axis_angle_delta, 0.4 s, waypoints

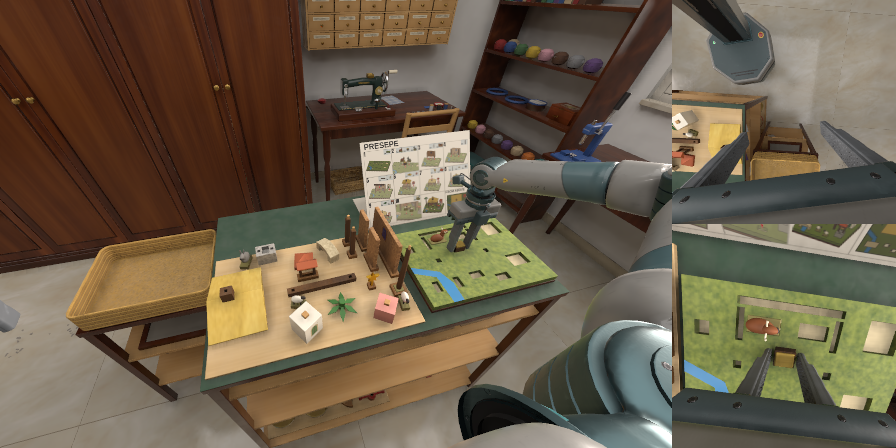R 473 -649 845, -1 0 -100, -21 -98 0, 45. L 462 316 1150, 0 0 -100, 0 100 0, 128. Base. Head -27 41. Camera 129 -39 1454, 67 -34 -66, -45 -89 0

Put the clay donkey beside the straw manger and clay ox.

right position: 0.0 0.0 1.1; rotation: 0.17 -0.98 0.04 0.9; gripper: 5.0
left position: 0.0 0.0 0.0; rotation: -0.90 -0.43 -0.07 0.1
base: 0.0 0.0 0.0
